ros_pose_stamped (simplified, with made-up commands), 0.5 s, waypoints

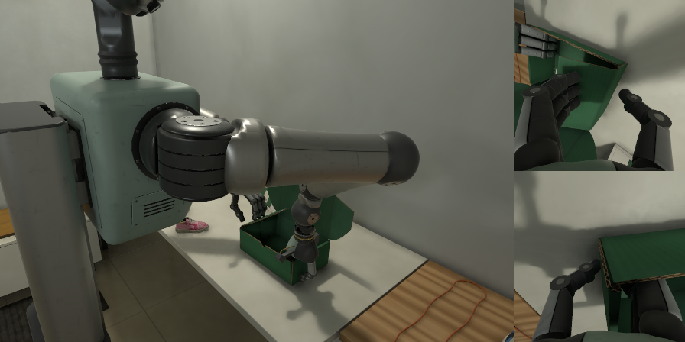R 479 -101 27, 9 6 -99, -1 100 6, 4, tips 0 -5 143, 23 16 146, 0 17 145, -23 17 146. L 479 149 118, 3 -49 -87, -25 84 -48, 60, tips 0 40 145, 23 -37 146, 0 -38 147, -23 -38 147. Base. Camera -161 -653 702, 59 71 -38, 78 -63 2
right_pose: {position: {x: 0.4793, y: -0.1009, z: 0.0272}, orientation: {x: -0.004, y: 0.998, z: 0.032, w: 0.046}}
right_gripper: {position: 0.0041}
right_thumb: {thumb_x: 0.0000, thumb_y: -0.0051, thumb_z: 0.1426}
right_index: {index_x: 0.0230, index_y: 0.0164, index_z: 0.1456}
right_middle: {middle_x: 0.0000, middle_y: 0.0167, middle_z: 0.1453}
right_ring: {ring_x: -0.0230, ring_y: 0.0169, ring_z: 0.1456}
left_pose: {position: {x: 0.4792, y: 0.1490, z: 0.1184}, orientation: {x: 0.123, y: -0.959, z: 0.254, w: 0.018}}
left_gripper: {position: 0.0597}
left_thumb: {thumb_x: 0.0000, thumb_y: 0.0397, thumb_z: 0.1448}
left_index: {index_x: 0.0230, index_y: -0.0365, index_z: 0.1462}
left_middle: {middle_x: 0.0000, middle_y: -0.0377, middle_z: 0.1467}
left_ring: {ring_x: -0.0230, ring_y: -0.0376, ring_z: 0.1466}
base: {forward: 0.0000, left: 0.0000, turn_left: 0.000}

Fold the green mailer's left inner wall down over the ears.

right_pose: {position: {x: 0.4792, y: -0.1005, z: 0.0276}, orientation: {x: -0.004, y: 0.998, z: 0.032, w: 0.046}}
right_gripper: {position: 0.0000}
right_thumb: {thumb_x: 0.0000, thumb_y: 0.0099, thumb_z: 0.1345}
right_index: {index_x: 0.0230, index_y: 0.0095, index_z: 0.1425}
right_middle: {middle_x: 0.0000, middle_y: 0.0082, middle_z: 0.1425}
right_ring: {ring_x: -0.0230, ring_y: 0.0075, ring_z: 0.1426}
left_pose: {position: {x: 0.4900, y: 0.1126, z: 0.0804}, orientation: {x: -0.009, y: -0.973, z: 0.230, w: -0.024}}
left_gripper: {position: 0.0496}
left_thumb: {thumb_x: 0.0000, thumb_y: 0.0399, thumb_z: 0.1449}
left_index: {index_x: 0.0230, index_y: -0.0384, index_z: 0.1460}
left_middle: {middle_x: 0.0000, middle_y: -0.0385, middle_z: 0.1467}
left_ring: {ring_x: -0.0230, ring_y: -0.0378, ring_z: 0.1466}
